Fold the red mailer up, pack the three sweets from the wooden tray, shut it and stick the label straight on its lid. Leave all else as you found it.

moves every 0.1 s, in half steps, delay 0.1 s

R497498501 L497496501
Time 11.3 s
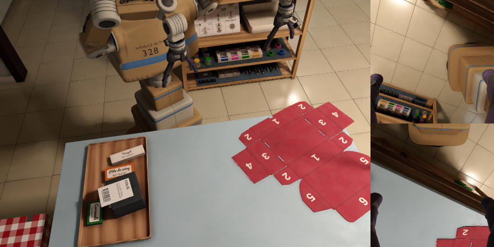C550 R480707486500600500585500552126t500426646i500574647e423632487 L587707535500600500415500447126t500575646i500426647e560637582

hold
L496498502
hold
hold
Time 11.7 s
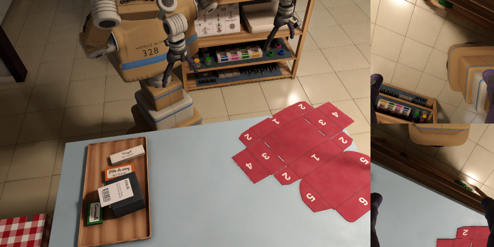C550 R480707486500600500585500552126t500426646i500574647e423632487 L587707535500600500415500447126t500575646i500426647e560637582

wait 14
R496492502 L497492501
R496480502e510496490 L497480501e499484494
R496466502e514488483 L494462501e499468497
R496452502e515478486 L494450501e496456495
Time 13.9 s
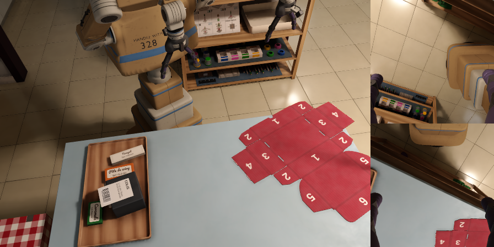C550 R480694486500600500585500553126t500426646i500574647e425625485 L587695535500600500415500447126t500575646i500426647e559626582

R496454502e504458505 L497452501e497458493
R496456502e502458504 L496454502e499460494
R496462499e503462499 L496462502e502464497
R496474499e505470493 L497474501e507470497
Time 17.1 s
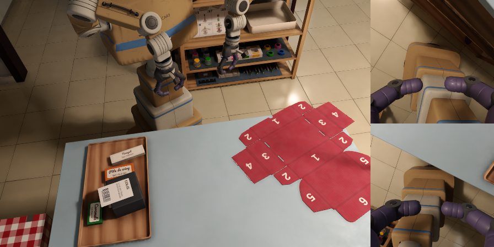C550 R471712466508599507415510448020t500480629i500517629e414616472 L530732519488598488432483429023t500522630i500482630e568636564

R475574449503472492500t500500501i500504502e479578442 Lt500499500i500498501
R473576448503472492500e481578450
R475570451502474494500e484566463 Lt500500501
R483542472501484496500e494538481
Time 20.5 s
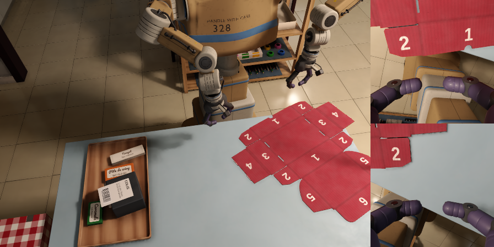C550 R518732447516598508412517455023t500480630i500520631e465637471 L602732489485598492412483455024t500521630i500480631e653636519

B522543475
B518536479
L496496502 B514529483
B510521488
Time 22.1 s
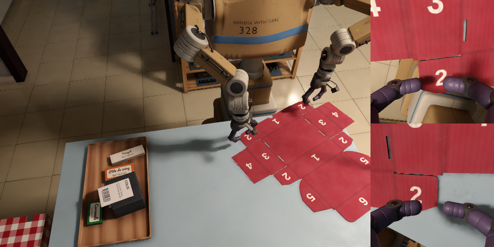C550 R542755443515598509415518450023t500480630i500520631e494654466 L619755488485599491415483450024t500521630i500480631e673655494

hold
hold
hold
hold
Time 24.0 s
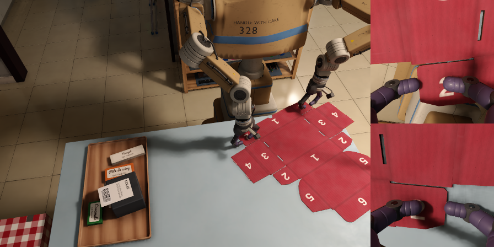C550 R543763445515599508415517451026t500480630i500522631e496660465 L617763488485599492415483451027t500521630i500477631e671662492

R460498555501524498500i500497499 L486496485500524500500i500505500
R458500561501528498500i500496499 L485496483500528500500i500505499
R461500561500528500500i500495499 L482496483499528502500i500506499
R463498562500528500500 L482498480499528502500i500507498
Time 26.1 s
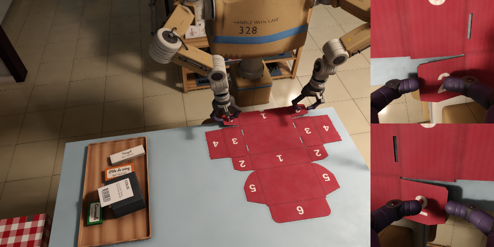C550 R527757470516599502402516488027t500480630i500523632e471656469 L609757480484599498402484488026t500521630i500478632e664657489

R542456507 L459456496
R550464508i500487495 L449464497i500512495
R558472508i500487496 L443472495i500512497
R559484509i500492500 L442484497501500503500
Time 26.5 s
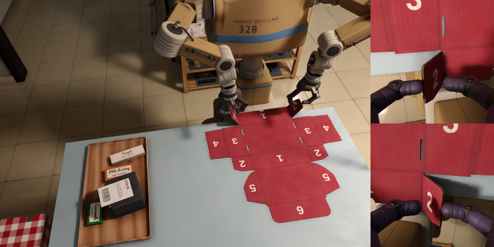C550 R534748471516599502402517488019t500480630i500515625e476650469 L601748479484599497402484488019t500521630i500485625e659650487

R559492509501500496500i500498503 L443492495499500504500i500501503
R556496510502500487500i500503505 L443496495498500513500i500497505
R554502510503500478500i500506505 L446502497497500522500i500494506
R550510508503500471500i500507505 L451510498497500529500i500493505
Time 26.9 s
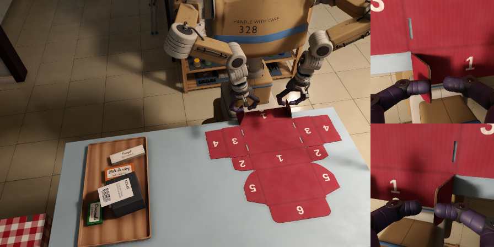C550 R547747472522597503403523488014t500480630i500510627e484650467 L589747477478597497403478488015t500521630i500490627e651651485

R546520507503500468500i500508504 L453520497495500533500i500492504
R537528506503500471500i500508503 L463528497496500531500i500493503
R527532506503500475500i500507502 L472532498497500525500i500494502
R517536504501502484500 L484536499497500515500i500495501
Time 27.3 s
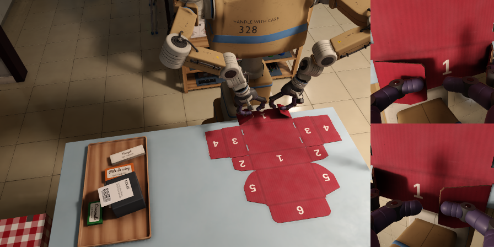C550 R556752473542590506410543488022t500480630i500519631e479660467 L580752476457590495410457489023t500521630i500481632e657661486

R508534503i500503501 L492532502
R503520502 L498520503i500498500
R498498503499500502500 L502498504499500497500i500499499
R483456500497500515500 L517456504502500487500e484444491
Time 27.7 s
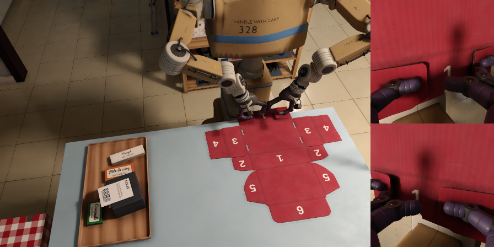C550 R558757473546588506412547489025t500480630i500521632e478668467 L578757476454589494412454489026t500521630i500479632e658668486

R466420496497500529500i500501500e513460495 L534420507504500473500e472404491
R443416488496500534500e515398503 L559418502504500466500
R425434475497500529500i500499499e509386511 L577436494504500469500i500502500
R418458454496500527500i500498499e493424514 L591460477504500473500
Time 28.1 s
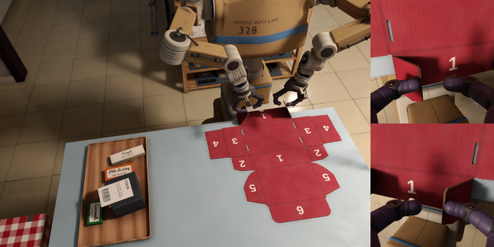C550 R549744471530595503405530488026t500480630i500522632e480656467 L587744476471595496405470489026t500521630i500478631e655653486

R423484440499500523500 L593484460503500478500
R437508418 L580504436502500487500
R460522407 L564522420
R468530398499500502500 L557530410
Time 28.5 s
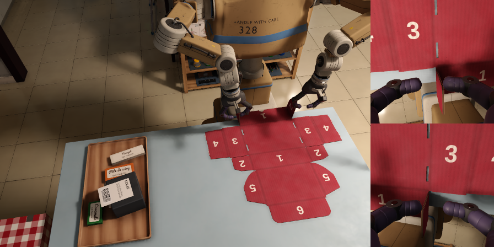C550 R534743456518598503402518488024t500480630i500521631e476647469 L606742465482598498402482488024t500521630i500480631e660646489

R476532401 L549532410
R483534401 L542536407
R492540402 L533540406
R500544405 L523542409498500499500
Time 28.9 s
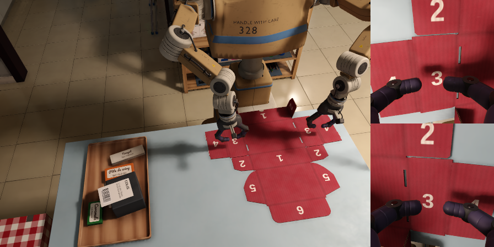C550 R529750434517598503402518488024t500480630i500520631e481653467 L616751445482598499402482488024t500521630i500480631e658653486

R507542412 L517542415
R507526444 L507526444
R506506480 L499506480
hold
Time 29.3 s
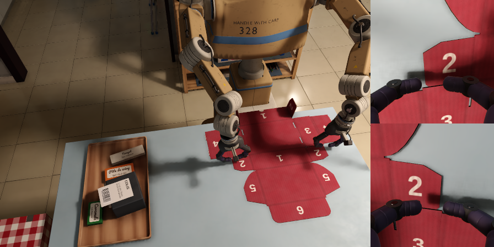C550 R530758418517598503402518488024t500480630i500520631e497663465 L619758429482598499402482488024t500521630i500480631e643663482

hold
hold
hold
R499500504 L501498506
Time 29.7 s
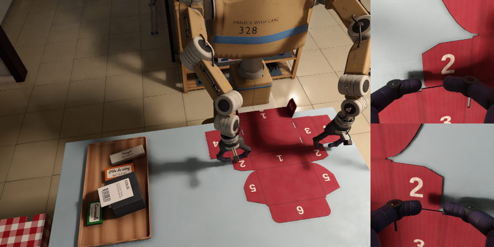C550 R530758419517598502402517488024t500480630i500520631e498663465 L619758430483598498402483488024t500521630i500480631e642663482

R500500507 L500498507
hold
hold
hold
R499514504 L499516504
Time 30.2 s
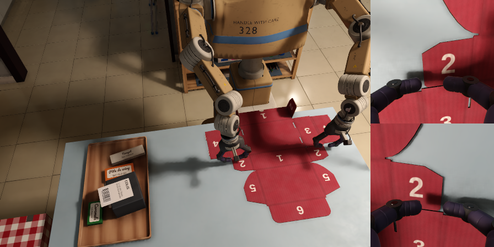C550 R530758419517598502402517488024t500480630i500520631e497664465 L619758430483598498402483488024t500521630i500480631e643663482

R501530506 L498532503
R510524507 L489526502
R517504507 L482504502
R513490506 L485490504
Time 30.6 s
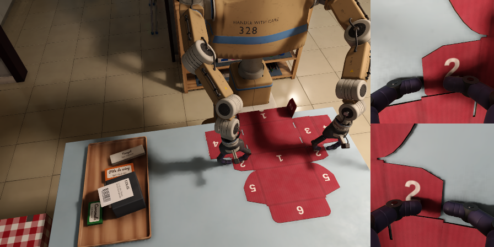C550 R531763419517598502402517488024t500480630i500520631e499667466 L618763429483598498402483488024t500521630i500480630e640667482

R507482505 L492484504
R507478505i500496499 L495478504i500503499
R508474506i500495498 L492474504i500504498
R510468507 L488468504i500505498
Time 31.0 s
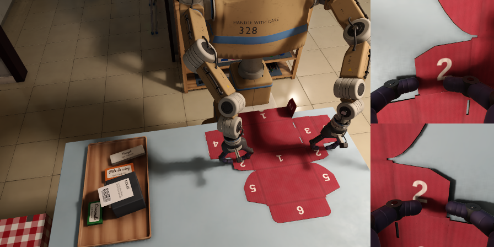C550 R533760419517599502402517488028t500480630i500524632e500665466 L616760429483599498402483488028t500521630i500476632e640666482

R516462509i500493497 L483462503i500507497
R526458508i500492497 L472456502i500508497
R536456510i500490496 L463458501i500510497
R548460511i500489496 L451462501i500511496
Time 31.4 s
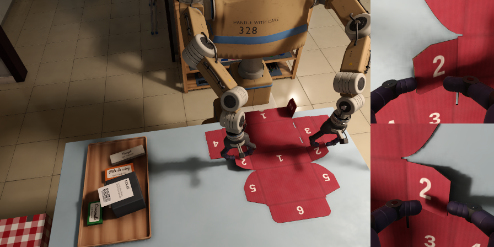C550 R535754419517599502402517488029t500480630i500526632e500661466 L614754429483599498402483488030t500521630i500474632e639661482

R554472513i500489497 L444470500i500513496
R559484513i500491499 L436482498i500512498
R555494511i500496502 L441494498499500502500i500507501
R544500511493500493500i500500504 L453500502491500506500i500501504e491514499
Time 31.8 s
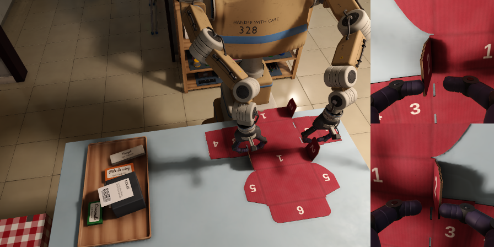C550 R545747421517599502402517488017t500480630i500514625e507657467 L603747428483599498402483488018t500521630i500486625e631658482

R534500511486500485500i500504505e458508493 L466502503483502510500i500497505
R528500509482500483500i500506506 L473502504480502511500i500494506
R528502509485498483500i500508506 L472502502481500514500i500492506
R535508509493498475500i500507504 L464506500485502521500i500494504
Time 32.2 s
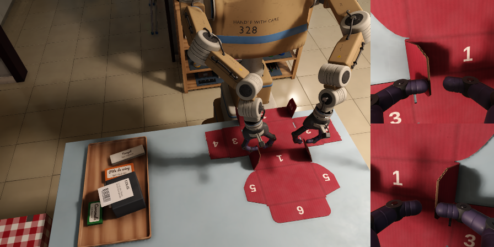C550 R554747422524597494404523486017t500480630i500514629e503658466 L595747427478597489403477491018t500521630i500486629e635659482

R539516510499496470500i500506502 L460516499492504529500i500495502
R534528507501496470500 L465526498495504528500i500496501
R528532505503496475500 L471532500495502525500i500497500
R515534506502498487500 L483534500497502515500i500498499
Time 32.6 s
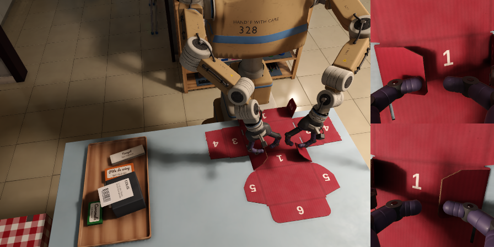C550 R562751423542590493410541483025t500480630i500521632e496665465 L587751426461591483409460495024t500521630i500480633e642665482

R510532507i500501499 L492532504
R504520505499500497500i500500499 L498520503499500502500i500499499
R498498503499502502500i500500499 L502500504498498499500
R484458501498502513500 L514458505502498487500
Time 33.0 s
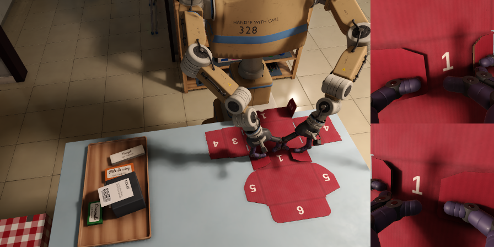C550 R565757423548588494413546482025t500480630i500521632e496671466 L584758426455588482411454496025t500521630i500479631e642671483

R467424499496504527500i500500499 L532422507504496473500i500500499
R447418500499504530500i500499499 L550418515507496468500i500501500
R429432505506504531500 L569432523512496472500
R414458512514502529500i500499500 L581458534521498476500i500501500
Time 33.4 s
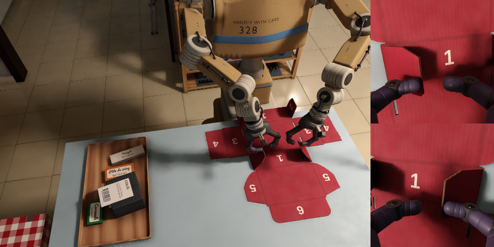C550 R558746423534593491407533484025t500480630i500521631e496659465 L591746427469594483406468493025t500521630i500479630e642660482

R405478522521502526500 L589478544526498479500
R403500533515502517500 L588500555521500487500
R402514540507500507500 L585514563
R407522543 L581524565
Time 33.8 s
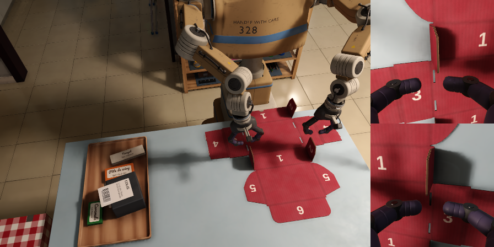C550 R538741427518598501402518488024t500480630i500520630e492652466 L609741435482598496402482488025t500521630i500479631e647652483

R407526543502500501500 L580526564
R407530543 L580528564
R410534543 L578534563
R430548539 L559548555
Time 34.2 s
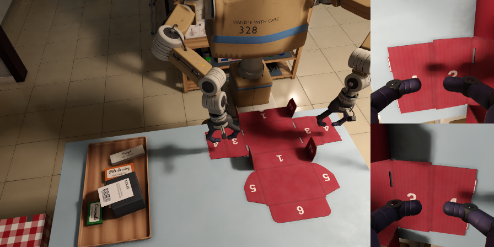C550 R518747435517598501402518488024t500480630i500520630e471653470 L626747448483598497402482488025t500521630i500479631e667654491

R446560536 L545560548
R471540521 L522540527
R490512508 L508512510
hold
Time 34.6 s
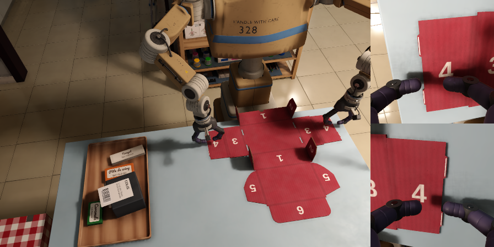C550 R507758442517598502402518488024t500480630i500520630e461659473 L636758458483598498402482488025t500521630i500479631e677659496

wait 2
R501498503
hold
L498496499
hold
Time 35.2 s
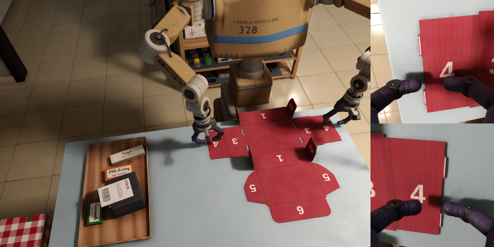C550 R507758442517598502402517488024t500480630i500520630e461659473 L636758458483598498402483488025t500521630i500479631e677659496

hold
hold
R502516501 L499516504500498500500
R503532499 L497532505
R512524501 L489526502
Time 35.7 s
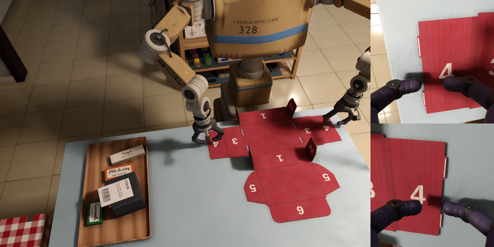C550 R507759442517598502402517488024t500480630i500520630e462660473 L635759457483598498402483488025t500521630i500479631e676660496

R517504504 L481506499
R512490503 L487490501
R508482503 L492484502
R508478503i500497499 L494478501i500504500
